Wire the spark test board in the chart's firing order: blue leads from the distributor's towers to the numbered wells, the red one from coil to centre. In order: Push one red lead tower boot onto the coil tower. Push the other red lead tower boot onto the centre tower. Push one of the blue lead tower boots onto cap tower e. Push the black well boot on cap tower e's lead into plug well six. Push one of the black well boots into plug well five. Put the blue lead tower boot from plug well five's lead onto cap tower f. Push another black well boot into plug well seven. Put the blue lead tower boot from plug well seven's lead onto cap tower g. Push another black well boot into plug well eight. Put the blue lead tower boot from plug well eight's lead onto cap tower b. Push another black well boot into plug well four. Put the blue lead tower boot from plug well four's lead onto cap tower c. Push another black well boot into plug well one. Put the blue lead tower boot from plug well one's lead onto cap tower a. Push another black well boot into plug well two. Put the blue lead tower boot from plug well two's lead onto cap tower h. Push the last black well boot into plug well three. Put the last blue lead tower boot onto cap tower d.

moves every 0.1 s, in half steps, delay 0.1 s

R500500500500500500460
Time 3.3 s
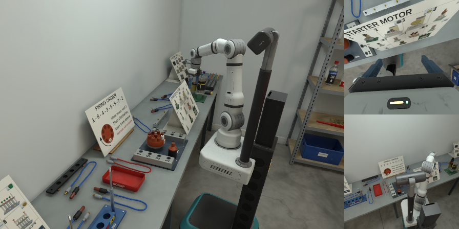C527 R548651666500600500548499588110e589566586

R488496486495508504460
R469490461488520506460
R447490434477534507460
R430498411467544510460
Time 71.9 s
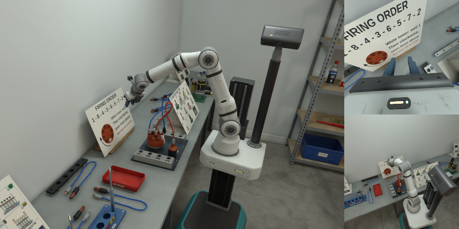C527 R442664584468587539575498566034e546575554

R456572373443538489500
R451566372441536488500
R450560371440536490500
R443554371437534490500
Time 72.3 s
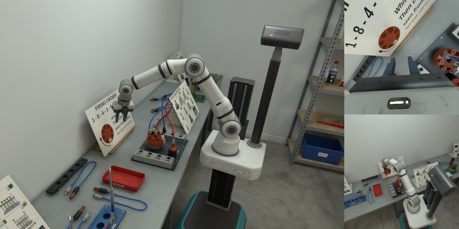C527 R433678558483598507590513541034e529586551

R438548370437534490500
R431542372436534491500
R426538373436534491500
R423534376438530493500
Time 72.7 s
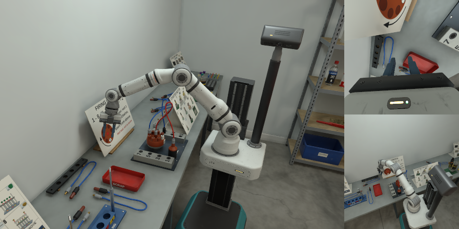C527 R419687531487594468598517511034e515600550

R422536378441526495500
R429548383448522496500
R437560389458520496500
R446574396472514497500
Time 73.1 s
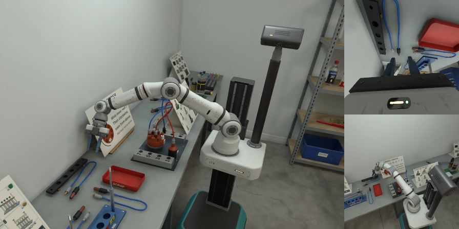C527 R405696506484578439599512490034e502618546

R457584404484508498500
R472584418492504501500
R480576434
R486558452
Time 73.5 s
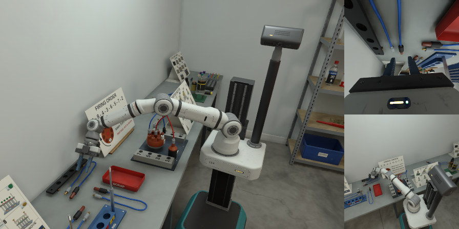C527 R399712488483573434598510485034e496637538

R489546464
R495526481
hold
hold
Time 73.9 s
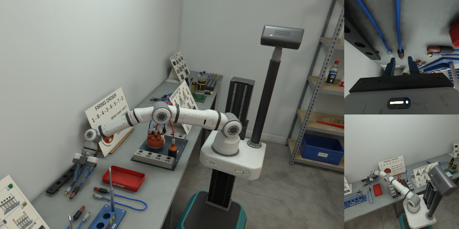C527 R398719483482573434598511485034e494643535

hold
R494520488500502500500
R487538475
R487546467
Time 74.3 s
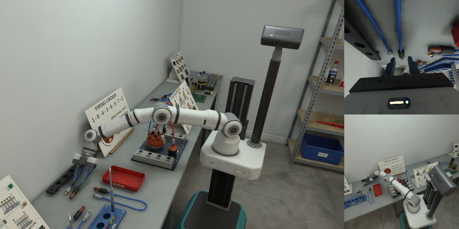C527 R397722481481573434598511484034e494648533

R489536472
R495522481
R495516486
hold
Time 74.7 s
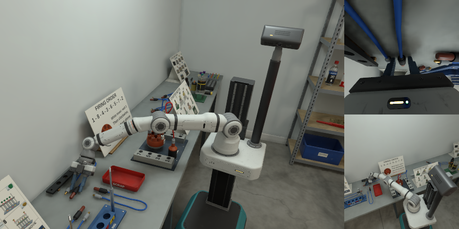C527 R395727477481573434598511484034e493656531

hold
hold
R501506496500500500466
hold
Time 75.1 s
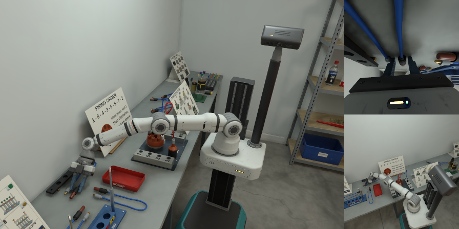C527 R395727476482573434598511484033e493657531

hold
hold
hold
hold
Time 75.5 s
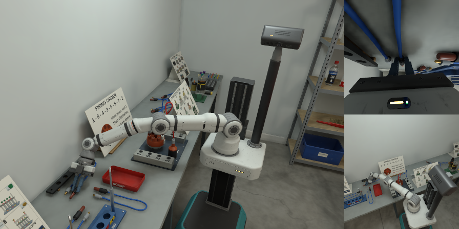C527 R395728476481573434598511484013e493657531

hold
hold
R491476488500502510500
R484444475499504522500
R477402465502510540500
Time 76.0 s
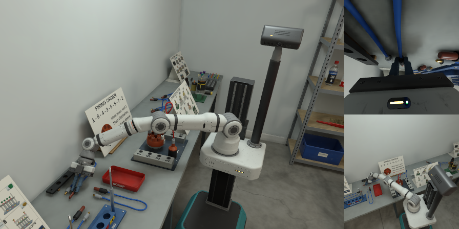C527 R393723474476571434597517483013e494651530

R480382470508516552500
R494370491522522557500
R513374520533528555500
R532380557545532550500
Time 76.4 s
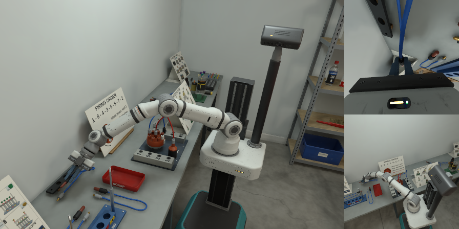C527 R392698471442563448580554476013e505619525

R546394585553532543500
R550414596553530530500
R551434594548526519500
R553446598546526510500
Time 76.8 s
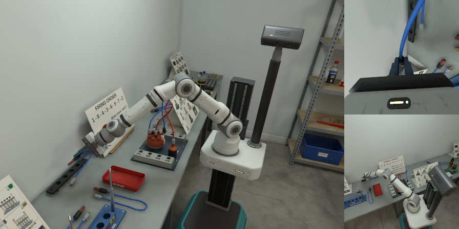C527 R401680488420558484560578485013e522596525

R558444605548528504500
R561442612550528500500
R561442612550526493500
R563442611548526486500
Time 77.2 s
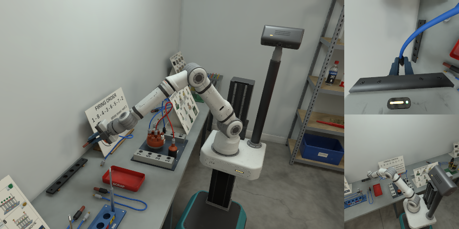C527 R413668510420558518559581501013e534585528

R567442609546528480500
R577442604543526470500
R582444597540524460500
R593448586534522453500
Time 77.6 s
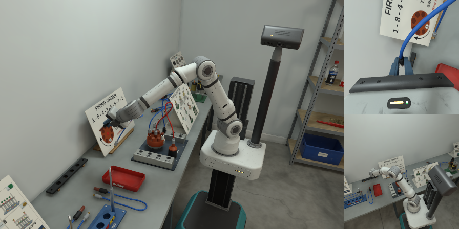C527 R429656531438561549574566512013e543578532

R604454572527518445500
R618464553520514440500
R629476535516510439500
R631500522516508447500
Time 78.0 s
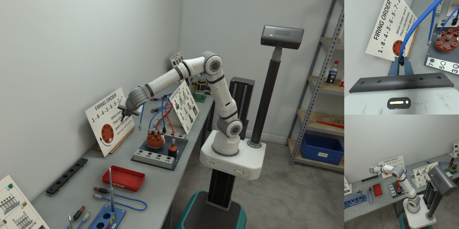C527 R453649543470571564595530512013e552573535

R625524515517506455500
R604558512515506467500
R577588508513504477500
R548614506510502487500
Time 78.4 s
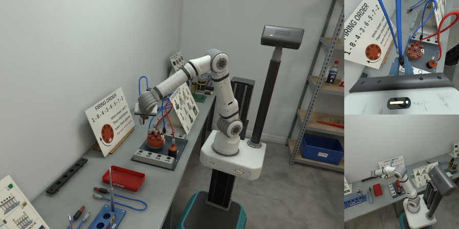C527 R475659545490569572599504510013e555572535

R525626504505500494500
R513626503
R506620502500500500500
R506606502500500500500
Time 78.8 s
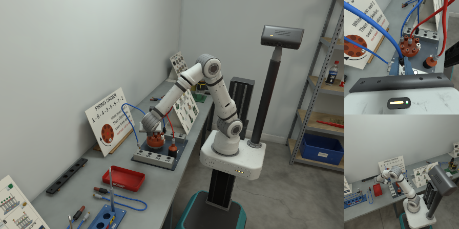C527 R479684546492567574599500510013e544579529

R506592499
R507572500
R504554501
R502532501498500499500
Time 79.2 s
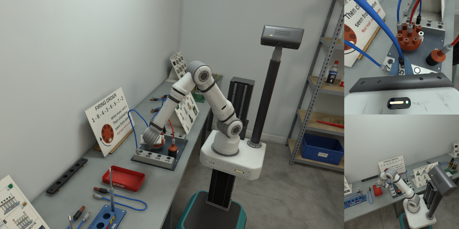C527 R480700546492567574599500510013e535585525

R502514501
hold
hold
hold
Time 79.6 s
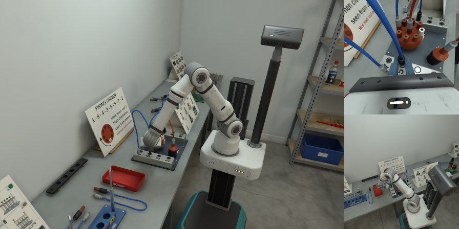C527 R481702546493568573600500510018e534586525

hold
hold
hold
hold
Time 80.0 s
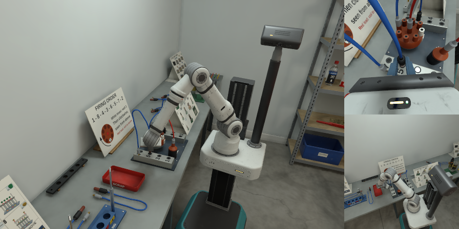C527 R481702546493568573600500510020e534586525

hold
hold
R499508504499500502500
R500514507
R500516507497500500500
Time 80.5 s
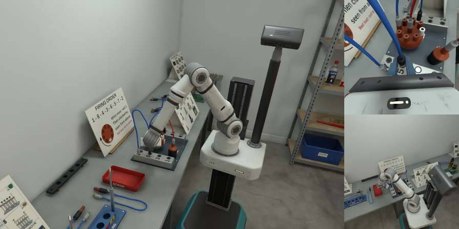C527 R480704547492568573599500510020e533587525

R502514504
R503514502
R504514501
hold
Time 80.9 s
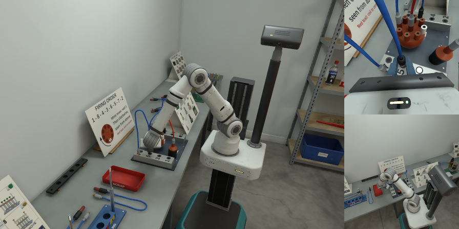C527 R480705547491568573599502510020e532588524

hold
hold
hold
hold
R502506501
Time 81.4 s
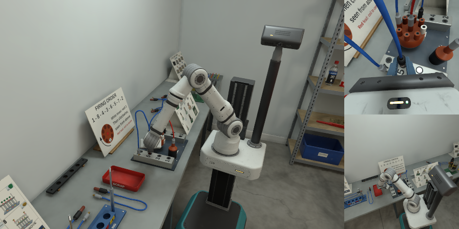C527 R480705547491568573599502510020e532588524

R502498501
hold
R500496500
hold
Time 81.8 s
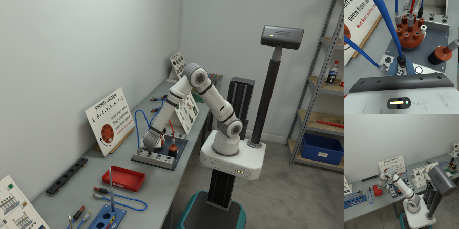C527 R480705547493569572599500510020e533587525

hold
hold
hold
hold
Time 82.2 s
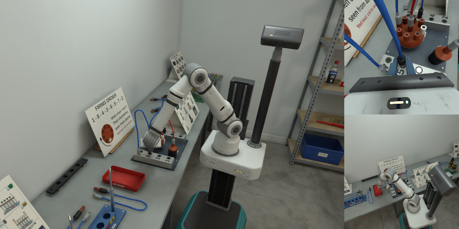C527 R480705547493569572599500510020e533587525

hold
hold
hold
hold
hold
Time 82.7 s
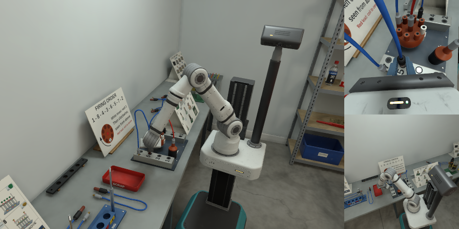C527 R480705547492569572599500510020e533587525

hold
hold
hold
hold
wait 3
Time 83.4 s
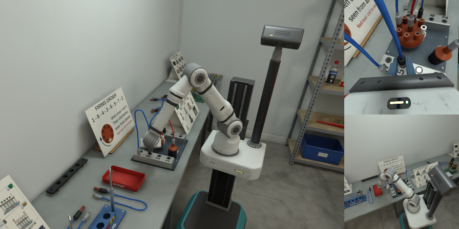C527 R480705547492569572599500510020e533587525

hold
hold
R503498500503500500500
R504498501
R503502500503500500500
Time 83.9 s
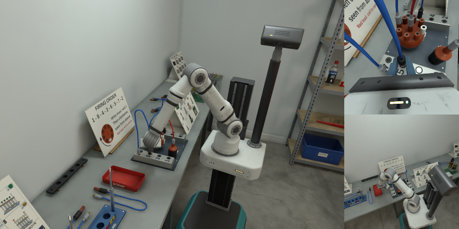C527 R480705547493568573599500510020e533587524

R502506501
R500514500
R500518500
R500514500
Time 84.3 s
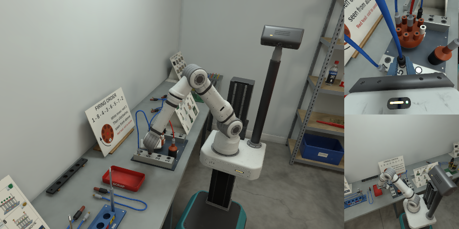C527 R481707547493568573599500510020e531589524

hold
hold
hold
hold
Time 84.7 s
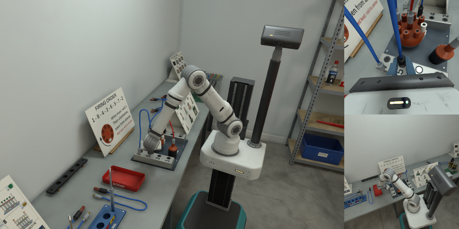C527 R481708547493568573599500510020e531589523

hold
hold
hold
R500510500
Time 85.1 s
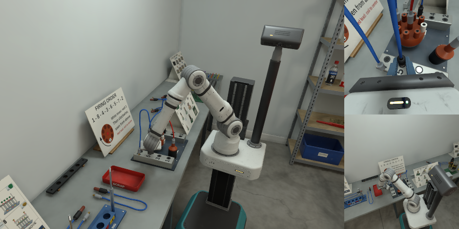C527 R481708547493568573599500510020e531589523

R500522500
R500530500
R499532502
R500534503
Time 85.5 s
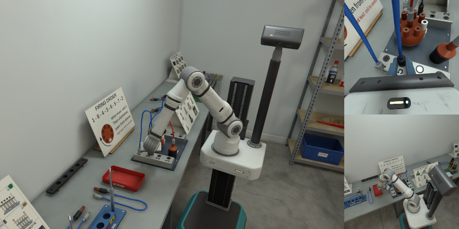C527 R481710547493567574600500510020e528592522

R498540506
R500530507
R499522504
R500512503
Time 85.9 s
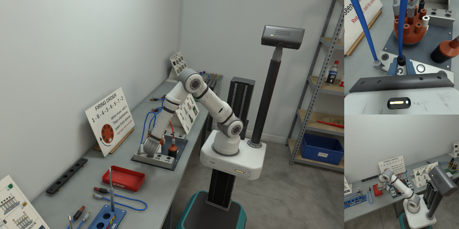C527 R481713547493567574599500510020e527593521

R500500500
R500498500
hold
hold
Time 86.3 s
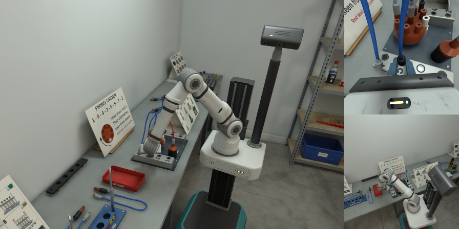C527 R481713547493568573599500510020e527593522

R500498500500500500510
R500498500500500500509
hold
hold
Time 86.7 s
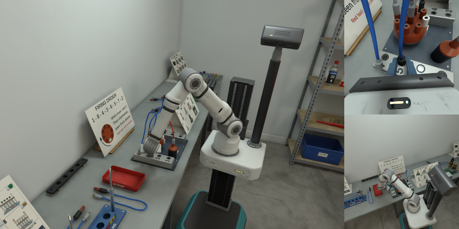C527 R481713547493568573599500510030e527592522

R500502497
R501500496
R500494493
R502484484
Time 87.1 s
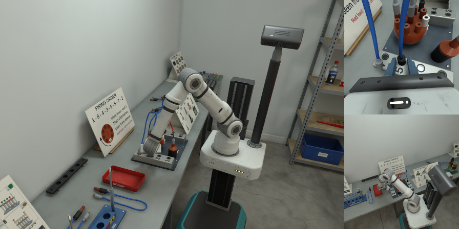C527 R481713546493568573599500510029e528592522

R502472471
R498452456500496503500
R490434444501490506500
R470416450505472514500
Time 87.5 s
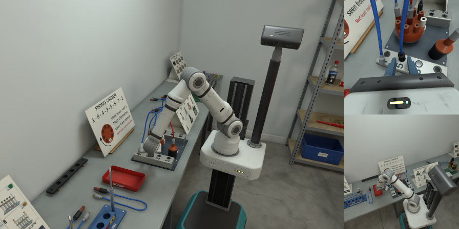C527 R480706540490567573599501512029e534588520

R446406462509454522500
R432404471509442527500
R429406474511440528500
R428408475514440528500
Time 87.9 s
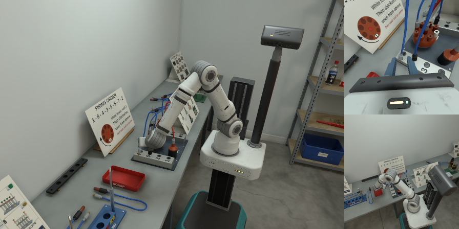C527 R469687532458560568589514543029e546579523

R427406477517440528500
R426404481519440527500
R427404484524442528500
R427404490528446529500
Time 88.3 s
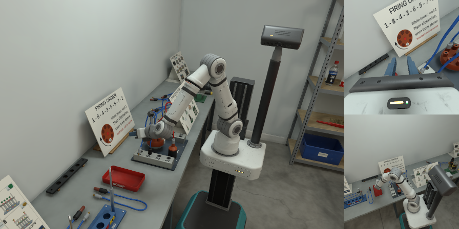C527 R455668527423541549560521577029e554574530

R430406497531448529500
R432410506534452528500
R436414514535456527500
R440424520538460526500
